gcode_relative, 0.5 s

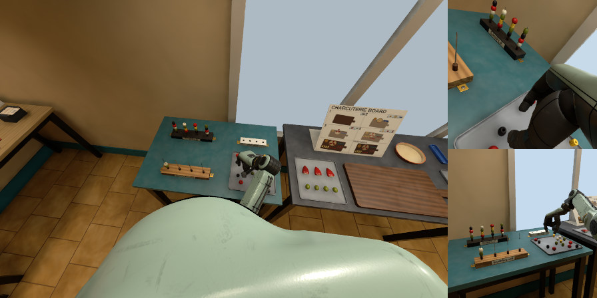R 450 -253 132, 1 14 -99, 100 -2 1, 22, tips 20 27 148, 20 85 150, 8 52 90, -13 48 80. Base. Camera 97 -24 927, 53 -19 -83, -34 -94 0

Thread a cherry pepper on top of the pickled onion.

G91 G1 X-52.1 Y-102.3 Z-28.0 A0.0 B0.0 C0.0 S21.9
